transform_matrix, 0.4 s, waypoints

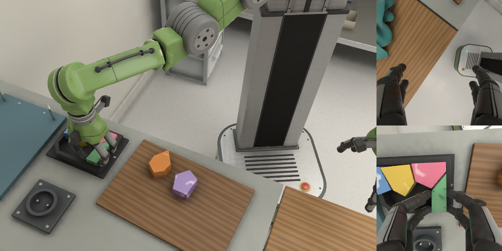R 363 -628 43, 1 1 -100, 48 88 1, 27, tips 18 -21 147, 18 22 147, -18 22 147, -18 -24 147. L 513 -16 127, 1 -16 -99, -99 -10 1, 126, tips 18 74 147, 18 -74 147, -18 -74 147, -18 74 147. Base. Camera 919 -422 852, -62 3 -79, 6 100 0
right matrix: -0.879 0.477 0.006 0.363 0.477 0.879 0.007 -0.628 -0.002 0.009 -1.000 0.043; gripper: 0.027; thumb: 0.018 -0.021 0.147; index: 0.018 0.022 0.147; middle: -0.018 0.022 0.147; ring: -0.018 -0.024 0.147
left matrix: 0.101 -0.995 0.006 0.513 -0.982 -0.101 -0.159 -0.016 0.159 0.010 -0.987 0.127; gripper: 0.126; thumb: 0.018 0.074 0.147; index: 0.018 -0.074 0.147; middle: -0.018 -0.074 0.147; ring: -0.018 0.074 0.147
base: 0.000 0.000 0.000

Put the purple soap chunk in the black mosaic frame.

right matrix: -0.875 0.481 0.048 0.366 0.479 0.876 -0.058 -0.622 -0.070 -0.028 -0.997 0.050; gripper: 0.052; thumb: 0.018 -0.036 0.147; index: 0.018 0.036 0.147; middle: -0.018 0.037 0.147; ring: -0.018 -0.038 0.147
left matrix: 0.101 -0.995 0.006 0.513 -0.982 -0.101 -0.160 -0.016 0.160 0.010 -0.987 0.126
